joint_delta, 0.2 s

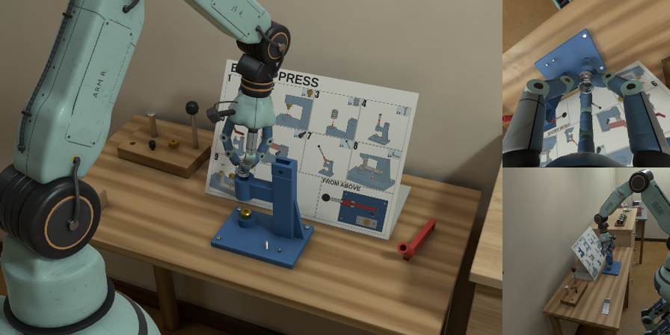R joints 25 24 106 7 55 -52, 380 -166 953, -17 13 -98, 92 38 -11, 18, tips 0 -17 146, 15 8 146, -15 8 146. Torso joints 279. Base. Camera -676 -530 1748, 77 26 -59, 29 -96 -4

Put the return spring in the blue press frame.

R500502499500499501485t500507497i490495495m510495495 B500500500
